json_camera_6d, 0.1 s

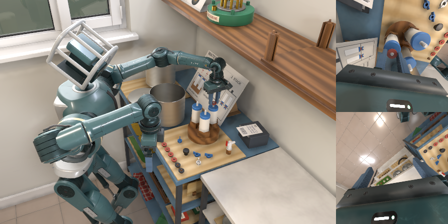R -58 151 1079, 0 81 59, 6 -59 81, 110. L 233 -52 1598, -1 80 60, -90 25 -35, 27. Base. Camera 1108, 0 -81 -59
{"right": {"position": [-0.058, 0.151, 1.079], "rotation": [-0.998, -0.038, 0.050, 0.063, -0.588, 0.807], "gripper": 0.110}, "left": {"position": [0.233, -0.052, 1.598], "rotation": [0.426, 0.542, -0.724, -0.905, 0.250, -0.345], "gripper": 0.027}, "base": [0.000, 0.000, 0.000]}

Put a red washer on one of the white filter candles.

{"right": {"position": [-0.058, 0.151, 1.079], "rotation": [-0.998, -0.038, 0.050, 0.063, -0.588, 0.807], "gripper": 0.110}, "left": {"position": [0.233, -0.045, 1.604], "rotation": [0.426, 0.542, -0.725, -0.905, 0.250, -0.345], "gripper": 0.017}, "base": [0.000, 0.000, 0.000]}
